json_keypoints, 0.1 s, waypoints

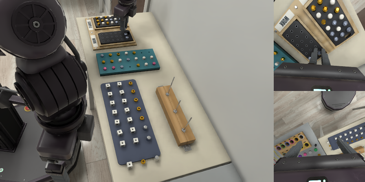R 405 -325 258, 0 0 -100, 0 100 0, 110. L 443 336 48, 0 0 -100, 40 92 0, 11. Base. Camera 496 -490 693, 4 60 -80, 99 8 12
{"right": {"points": [404.9, -325.1, 378.1, 404.8, -390.0, 258.0, 404.8, -260.0, 258.1]}, "left": {"points": [443.2, 335.9, 167.9, 449.4, 350.5, 47.9, 436.9, 321.7, 47.9]}, "base": [0.0, 0.0, 0.000]}

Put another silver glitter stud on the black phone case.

{"right": {"points": [405.1, -324.7, 378.1, 405.0, -389.6, 258.0, 405.0, -259.6, 258.1]}, "left": {"points": [443.7, 336.0, 155.3, 448.0, 345.5, 35.4, 439.9, 326.8, 35.3]}, "base": [-0.1, 0.2, 0.000]}
